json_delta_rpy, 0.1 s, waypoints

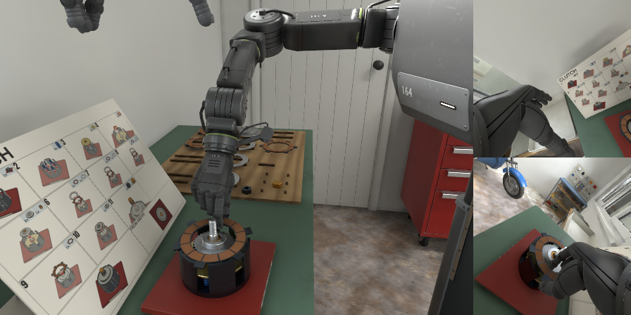R 489 37 91, -1 -6 -100, 33 94 -6, 12, tips 15 22 104, 15 56 106, 6 38 53, -9 36 47, -18 35 42. L 539 224 420, 0 0 -100, -100 0 0, 81, tips 13 10 103, 18 -89 104, 3 -90 105, -11 -90 102, -24 -88 86. Base. Camera 477 526 410, -4 -92 -38, -100 5 -3

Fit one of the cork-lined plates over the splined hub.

{"right": {"position": {"x": -0.1, "y": -0.3, "z": -4.5}, "rotation": {"roll": 0.0, "pitch": 0.0, "yaw": -0.2}, "grip": 0.00, "thumb": {"thumb_x": 1.6, "thumb_y": 23.0, "thumb_z": -8.2}, "index": {"index_x": 1.3, "index_y": -22.2, "index_z": -8.7}, "middle": {"middle_x": 0.0, "middle_y": 0.0, "middle_z": -0.1}, "ring": {"ring_x": 0.7, "ring_y": -0.7, "ring_z": 0.6}, "little": {"little_x": 0.6, "little_y": -1.0, "little_z": 0.8}}, "left": {"position": {"x": 0.0, "y": 0.1, "z": 0.0}, "rotation": {"roll": 0.0, "pitch": -0.1, "yaw": 0.0}}, "base": {"forward": 0.1, "left": -0.1, "turn_left": 0.0}}
